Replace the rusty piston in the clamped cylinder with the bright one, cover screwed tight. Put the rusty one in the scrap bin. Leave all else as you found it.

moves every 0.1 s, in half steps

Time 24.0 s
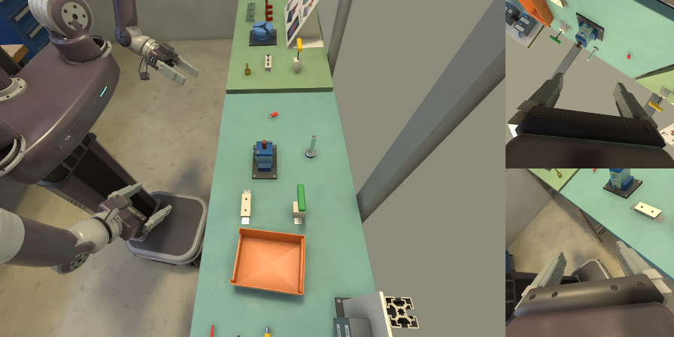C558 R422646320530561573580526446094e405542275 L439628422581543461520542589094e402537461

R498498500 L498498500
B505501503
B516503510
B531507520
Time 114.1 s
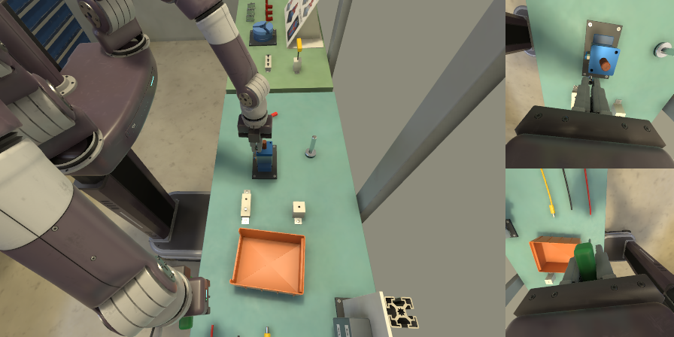C558 R463631256500600500400500490023e433518287 L492655364500600500599500489008e456542386

L479496450500534500500
L476504444500538500500
L476506444498538500500
L476504444498538500500
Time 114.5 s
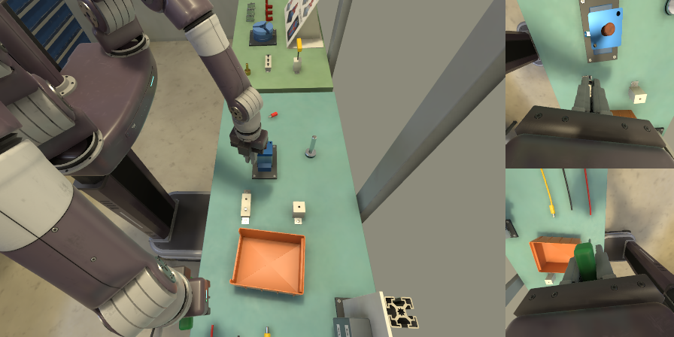C558 R463631256500600500400500490023e433518287 L488655352500600500593500463008e453544379

L477504446498538500500
L477506446498538500500
L477510446500538500500
L479532448500534500500
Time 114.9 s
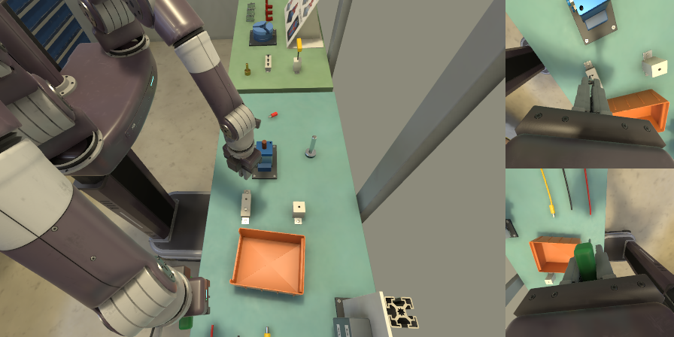C558 R463631256500600500400500490023e433518287 L483657339500600501579500438008e450548372

L481556454498530500500
L487568471498520500500
L493564491498510500500
L496546500
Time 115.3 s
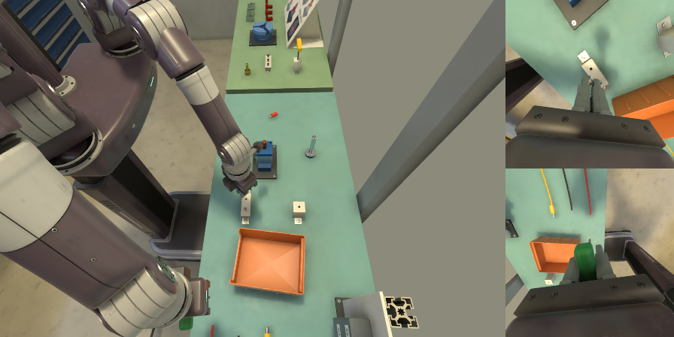C558 R463631256500600500400500490023e433518287 L480670332499600501568501426008e449561366

L498528504
L498514504
L498506502
hold
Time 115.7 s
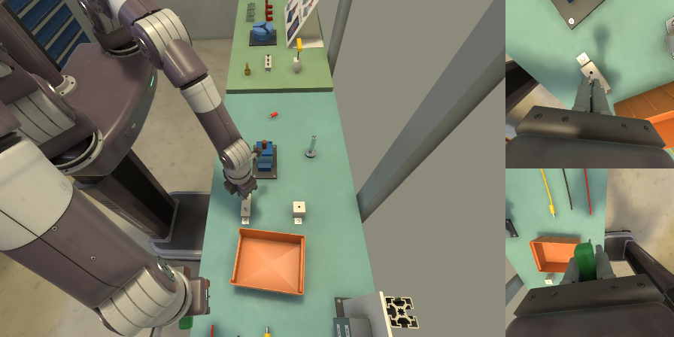C558 R463631256500600500400500490023e433518287 L480674332500600500568500426008e450564366

hold
hold
hold
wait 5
L502510502
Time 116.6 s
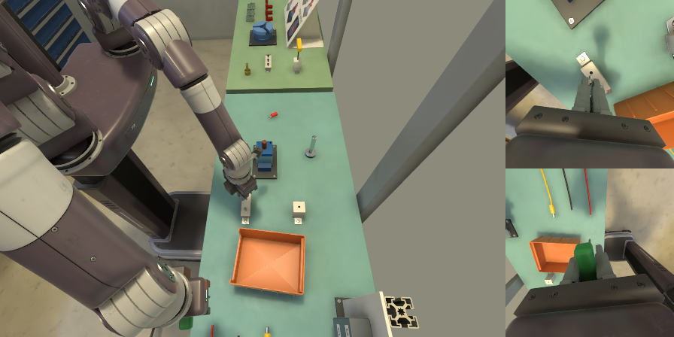C558 R463631256500600500400500490023e433518287 L480675332500600500568500426008e450564366

L504520504
L502520504
L500512502
L498506500
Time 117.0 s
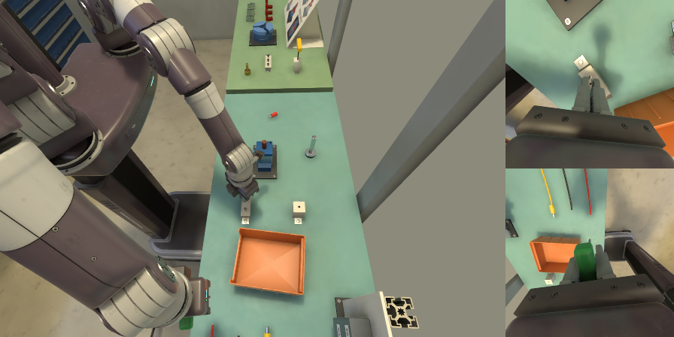C558 R463631256500600500400500490023e433518287 L481679332500600500568500426008e450569366

hold
hold
hold
L498504502
L498508502
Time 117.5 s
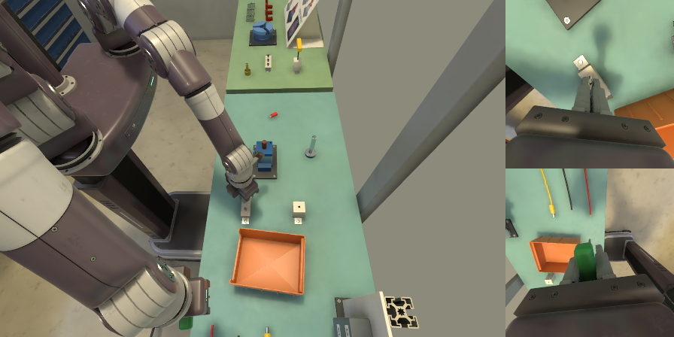C558 R463631256500600500400500490023e433518287 L481680332500600500568501426008e450570366

L498510502
L498508502
hold
hold
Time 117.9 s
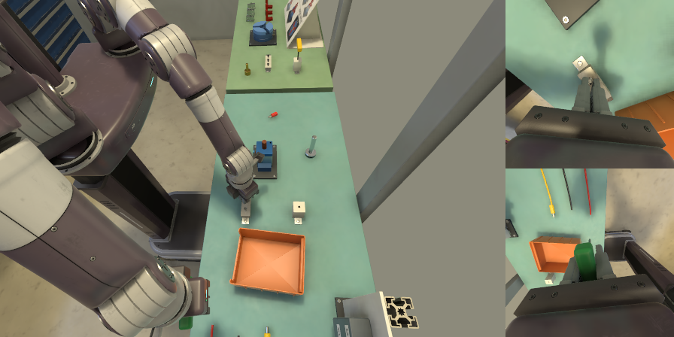C558 R463631256500600500400500490023e433518287 L481681332500600500568500426008e450571366

L498500502500500500512
hold
hold
L498498502
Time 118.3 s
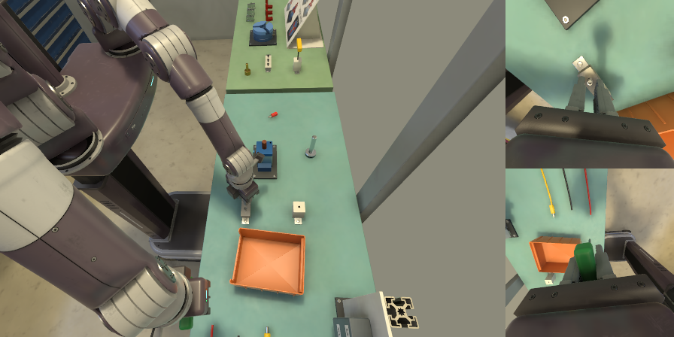C558 R463631256500600500400500490023e433518287 L481682332500600500568501426020e450572366

L498494502500500500540
L498476502500500500540
L498454502500500498531
L498428502
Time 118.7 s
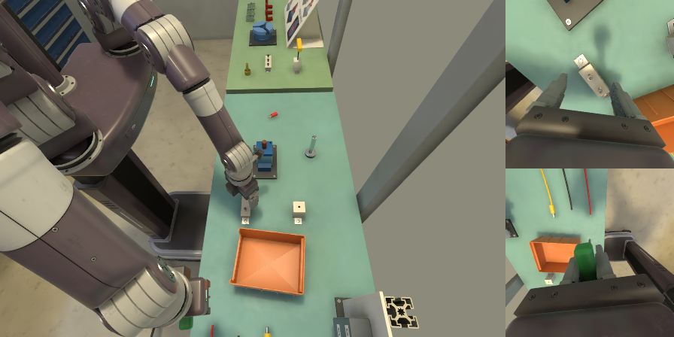C558 R463631256500600500400500490023e433518287 L481675332500600500568500426080e450567366

L498406504
L501396512502504496500
L502402524505510489500
Re500500498 L506432538508518481500e474438521
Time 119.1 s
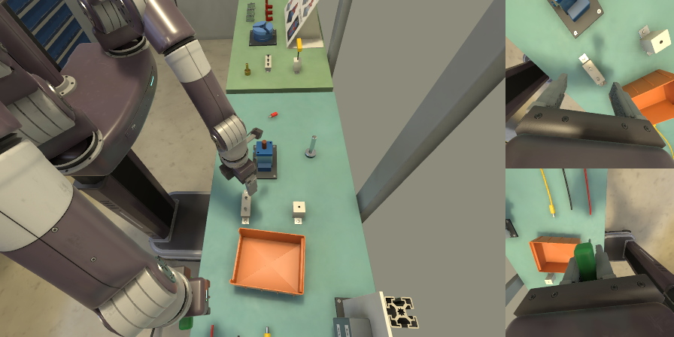C558 R463631256500600500400500490023e433518287 L482655335507600502564497423080e447548369

L509466549510524477500
L511486553512526475500
L513492553511524473500
L513494551511524471500
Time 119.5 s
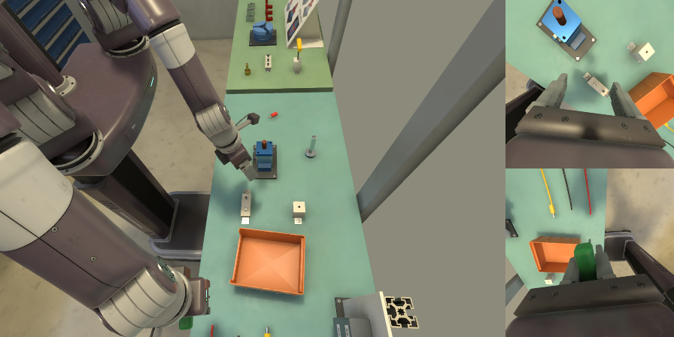C558 R463631256500600500400500490023e433518287 L484652345523597506550493414080e442541373

L511494551511526471500
L509494551511526473500
L509492549511526473500
L511492549511526471500
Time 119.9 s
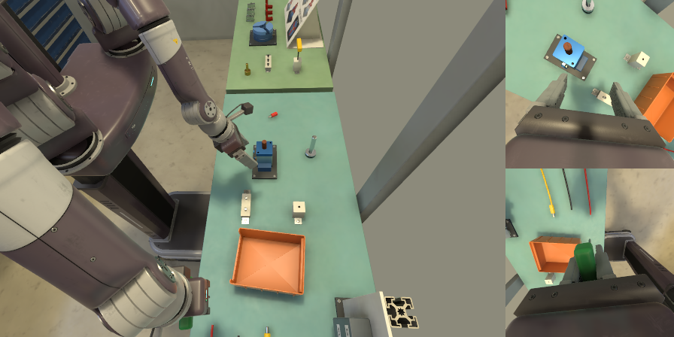C558 R463631256500600500400500490023e433518287 L487651357546588507529492405080e436541380

L511492549509524471500
L509492549509524471500
L509492549511524473500e477516534
L509494549511524473500e488512525
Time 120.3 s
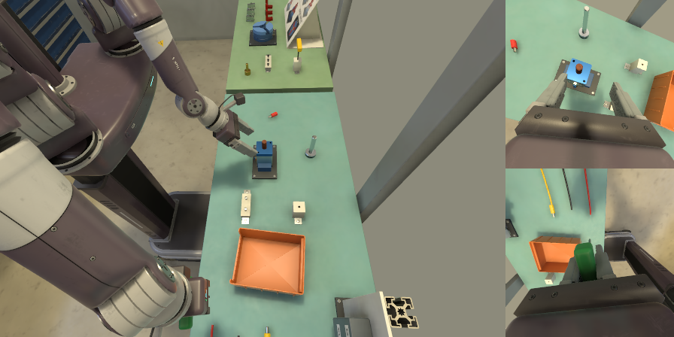C558 R463631256500600500400500490023e433518287 L490649367564577503510496401080e429545389

L510500545509524473500e498514520
L511520533508520479500e515528505
Re498500500 L512536521505514487500e525538491
L509534511501506494500e525534488
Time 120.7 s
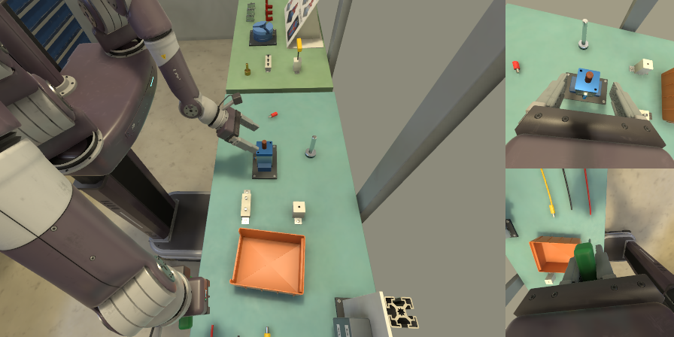C558 R463631256500600500400500490023e433518287 L493654373574568498497500400080e431550391

Re500498500 L504524504e515522488
L502514502500500498500e511514489
hold
L498500502
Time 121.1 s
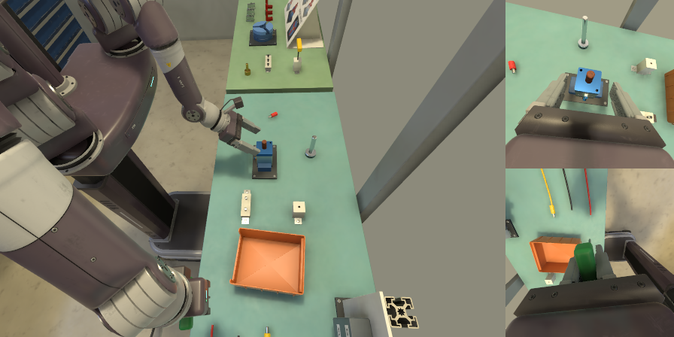C558 R463631256500600500400500490023e433518287 L493657373574567498497500400080e434553389

hold
hold
L510512503e519510490
L524524502
L528528501
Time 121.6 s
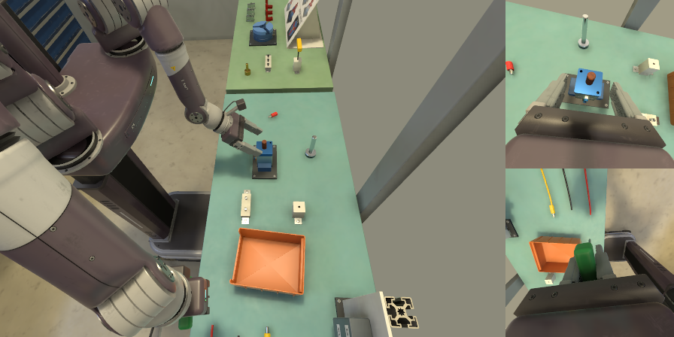C558 R463631256500600500400500490023e433518287 L496660373574567498497500400080e437556388

L526524501500500500500
L518520502
L512514503
hold
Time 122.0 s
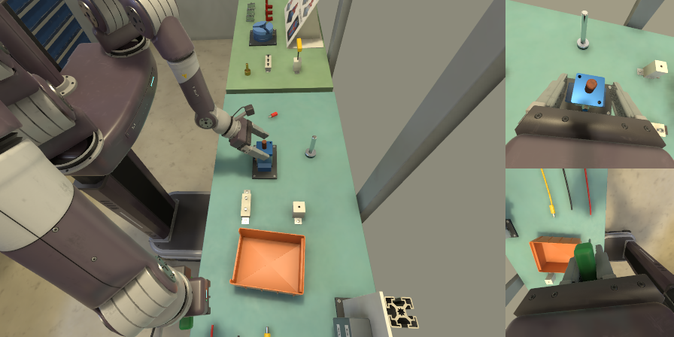C558 R463631256500600500400500490023e433518287 L501665373574567498497500400080e441561388

L500500502
hold
L498498502500500500460
L498498502500500500460
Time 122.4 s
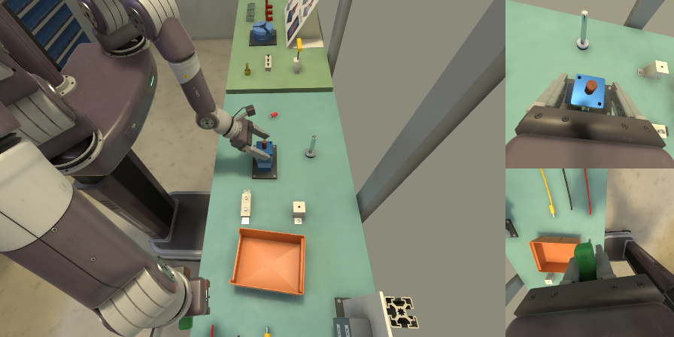C558 R463631256500600500400500490023e433518287 L501665373574567498497500400066e441561388

L498498502500500500460
L498498502500500500490
L498498502500500500490
L498498502500500500490
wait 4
L498490502
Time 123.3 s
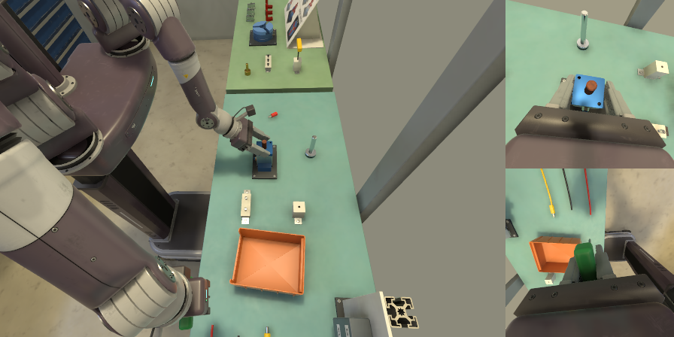C558 R463631256500600500400500490023e433518287 L501665373574567498497500400055e441561388

L498480502
L498464502
L498452502
L498444502
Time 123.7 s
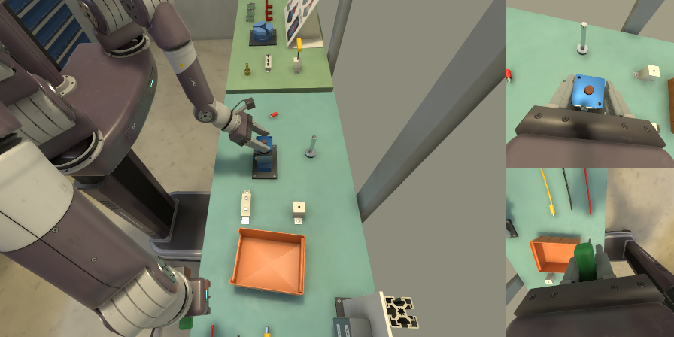C558 R463631256500600500400500490023e433518287 L501657373574567498497500400055e440555389

L500440502
L505432512500498500500
L516434525500496500500
L537468551500490500500
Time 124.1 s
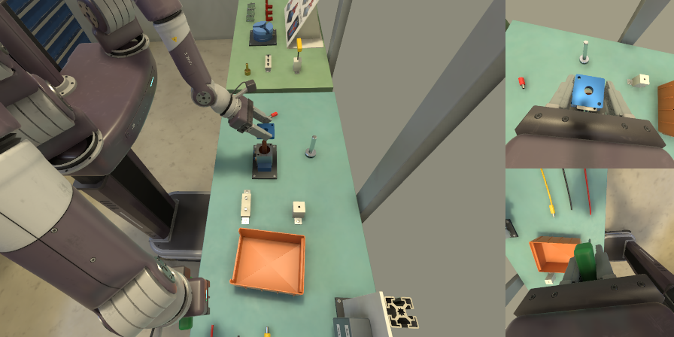C558 R463631256500600500400500490023e433518287 L503645376574567499498500400055e437543393

L558504575500486500500
L565524588500484498500
L567528590500484498500
L563528590500484500500
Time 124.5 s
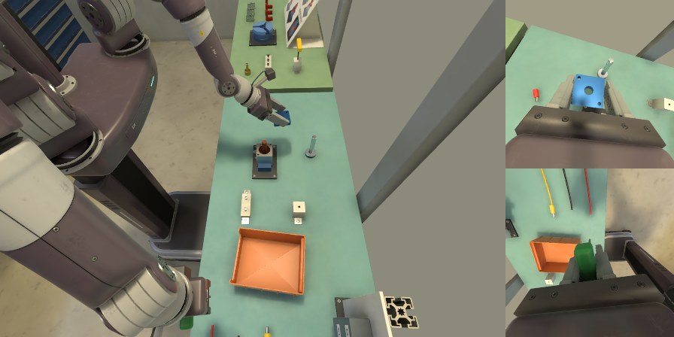C558 R463631256500600500400500490023e433518287 L518649395573568507510500401055e446548401

L561528588500482500500
L559538585500484498500
L556552577502486498500
L538574557502490500500
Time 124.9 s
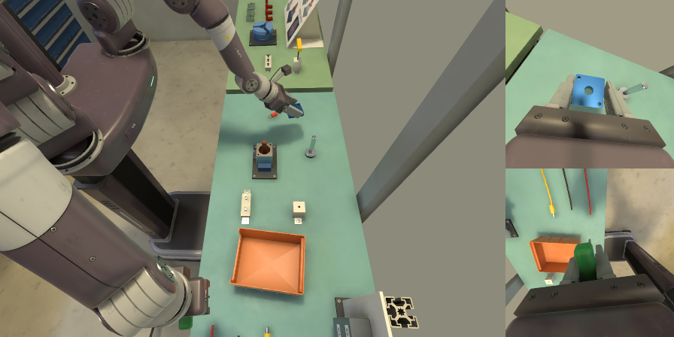C558 R463631256500600500400500490023e433518287 L531659412572567516521500402055e455558409

L519592532500494500500
L506594516
L498584504
L494560501500500498500
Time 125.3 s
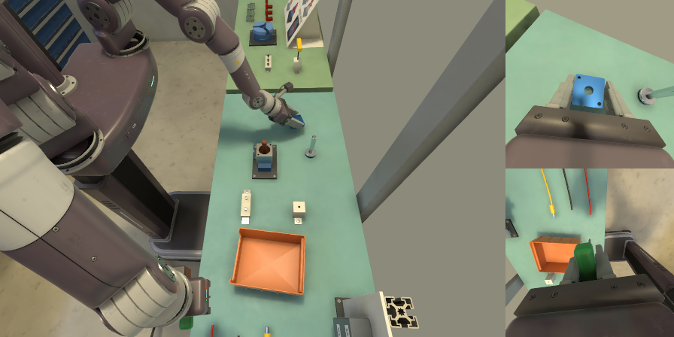C558 R463631256500600500400500490023e433518287 L533678414572568517523501403055e459576410

L494536501
L496522500
L498516502
L498508502
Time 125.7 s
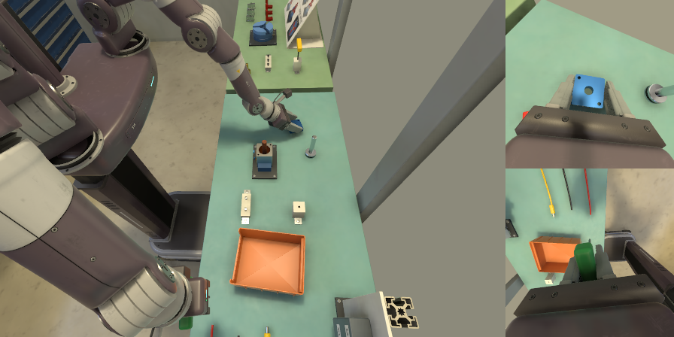C558 R463631256500600500400500490023e433518287 L533683414572567517523500403055e459583410

hold
hold
L496502502500500500523
hold
hold
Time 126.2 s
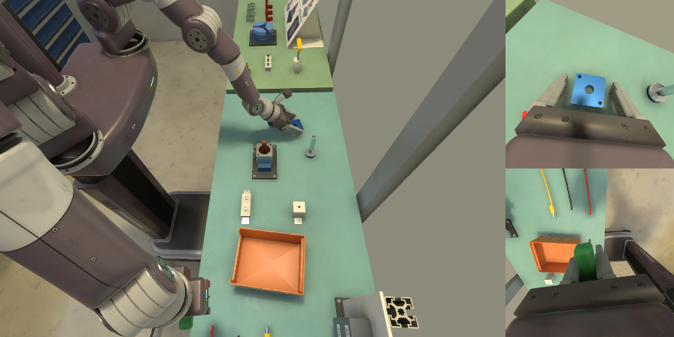C558 R463631256500600500400500490023e433518287 L533683414572567517523501403078e459583410

L500498500
L498488500
L498468502
L498440502
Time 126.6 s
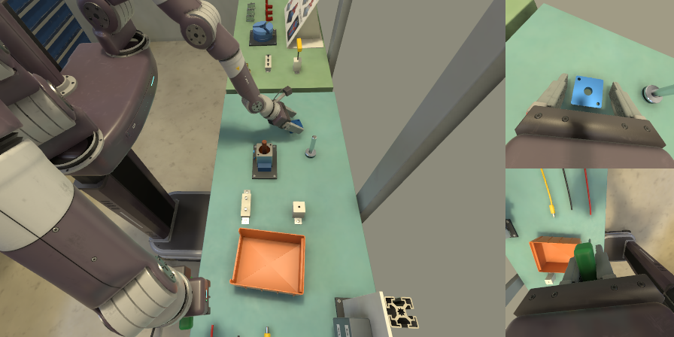C558 R463631256500600500400500490023e433518287 L533679414572567517523501403078e459580410

L498414502
L498398500
L494392497
L478404482500504500492
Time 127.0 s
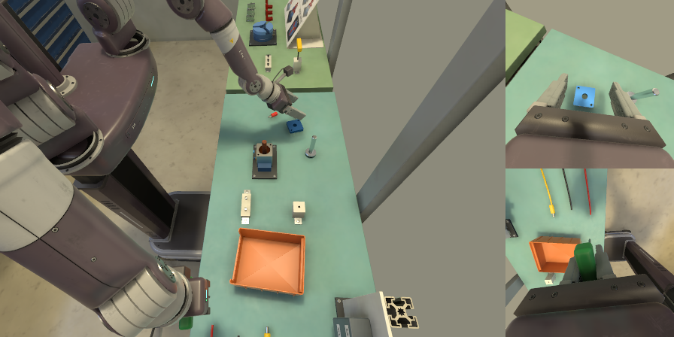C558 R463631256500600500400500490023e433518287 L532657413573567517522500402078e456562410

L456424458500508500500
L438450440500510498500
L426476427500512498500
L422494423500514498500
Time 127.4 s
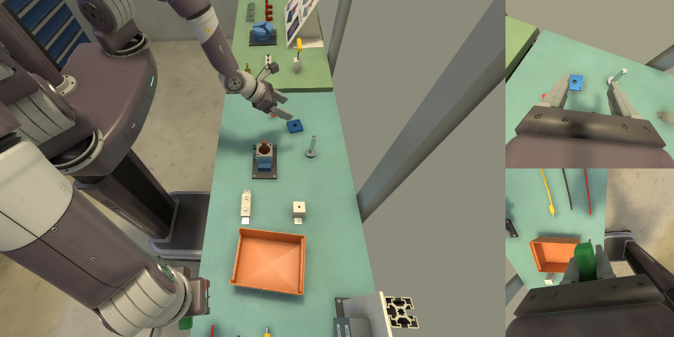C558 R463631256500600500400500490023e433518287 L518649399575566511514500401070e447549405

L420500423500516498500
Re500502500 L420500423500516498500e469486453
Re500504500 L420500421500516498500e473486446
L428508425500514500500
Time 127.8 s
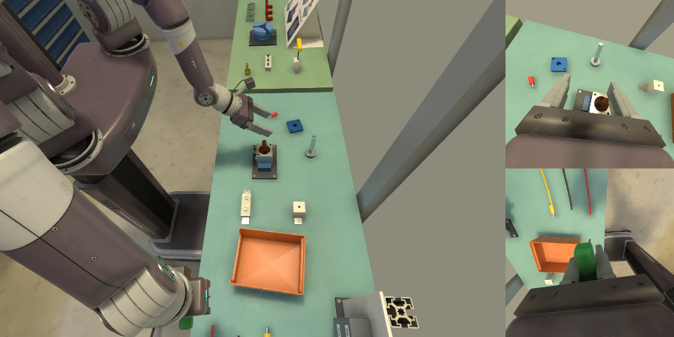C558 R463631256500600500400500490023e433518287 L502649383576565503503500400070e440546395

L445524429500514500500
L473540446498512500500
L507550473
L523546494
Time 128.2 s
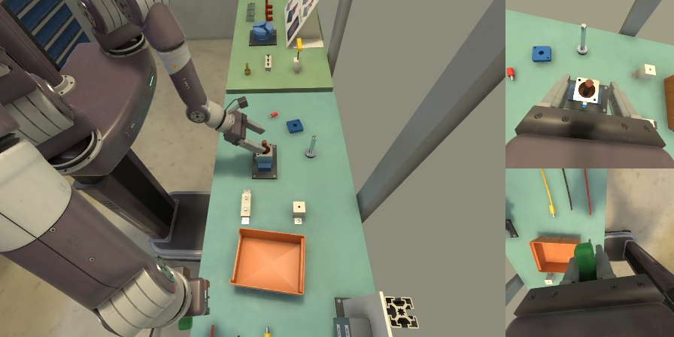C558 R463631256500600500400500490023e433518287 L499658373576565498497500400070e438553388

L518532502500500500500
L508516503
L502506502
hold
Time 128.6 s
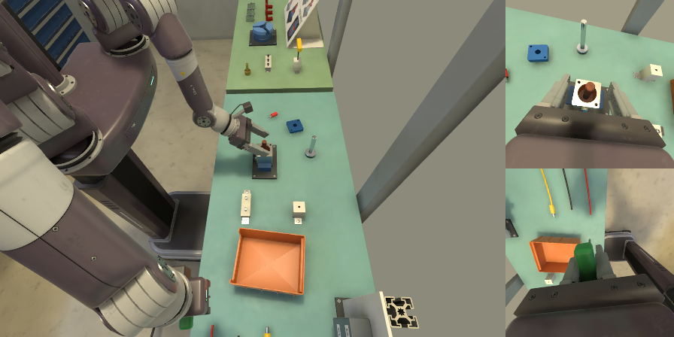C558 R463631256500600500400500490023e433518287 L501661373576564498497500400070e441558387

hold
L500500502
hold
hold
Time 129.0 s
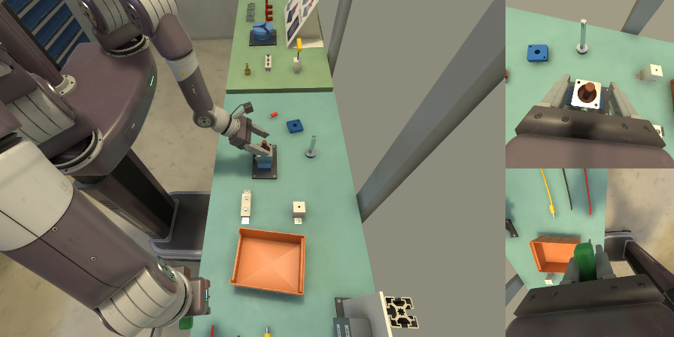C558 R463631256500600500400500490023e433518287 L501662373576565498497500400070e441558387

hold
hold
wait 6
L496500504500502498460
L496500504500502498460
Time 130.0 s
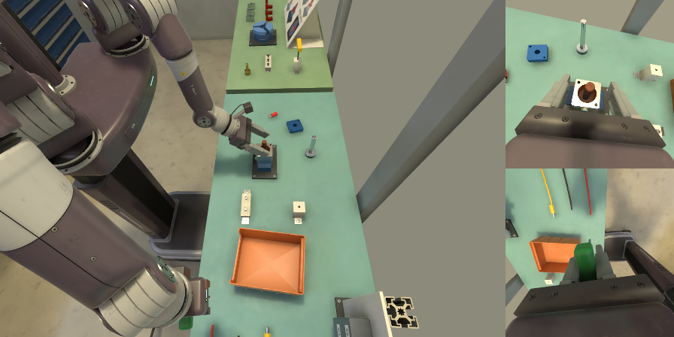C558 R463631256500600500400500490023e433518287 L501662373577564498497500400069e441559387

L498500502498500500460
L498498502498500500462
L498498502500500500500
hold
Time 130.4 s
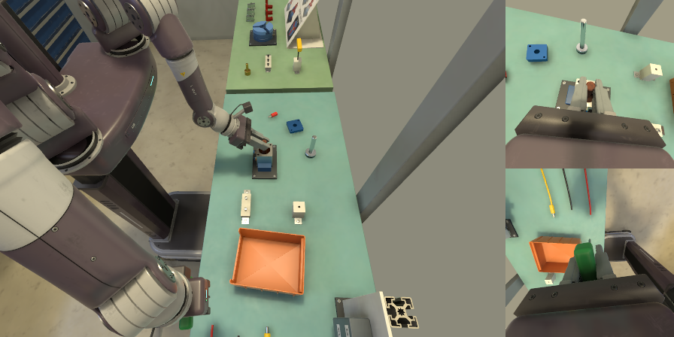C558 R463631256500600500400500490023e433518287 L501662373577564497497500400015e441559388

hold
hold
L498480502
L498462502
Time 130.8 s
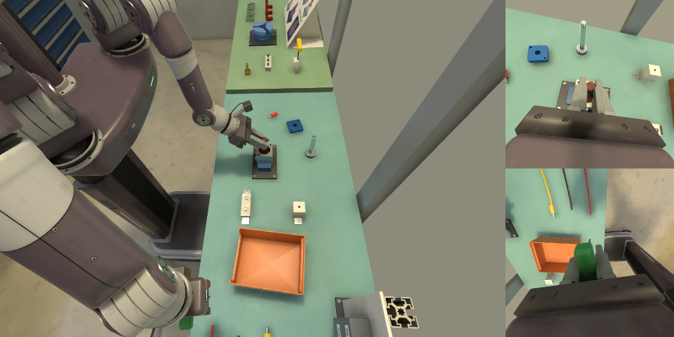C558 R463631256500600500400500490023e433518287 L501659373576564497497500400015e440557388

L498448502
L498440502
L498436502
L500436498
